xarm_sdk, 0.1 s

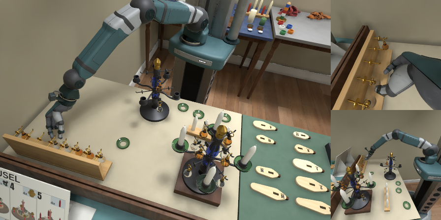R 796 -221 94, 56 44 -70, 12 -88 -45, 24, tips 16 20 125, 15 74 126, 6 43 74. Base. Camera 1024 338 785, -62 -29 -73, -49 87 8
arm.set_servo_cartesian([795.9, -220.9, 93.7, -147.2, -33.5, -11.8])
arm.set_gripper_position(208)
arm.move_thumb(15.7, 19.9, 124.7)
arm.move_index(15.2, 73.5, 125.9)
arm.move_middle(6.2, 43.4, 74.1)
base.move(0.0, 0.0, 0.0)

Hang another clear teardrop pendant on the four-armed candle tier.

arm.set_servo_cartesian([808.1, -211.0, 77.1, -147.2, -33.5, -10.7])
arm.set_gripper_position(206)
arm.move_thumb(15.6, 20.1, 124.7)
arm.move_index(15.1, 74.0, 125.9)
arm.move_middle(6.2, 43.7, 73.6)
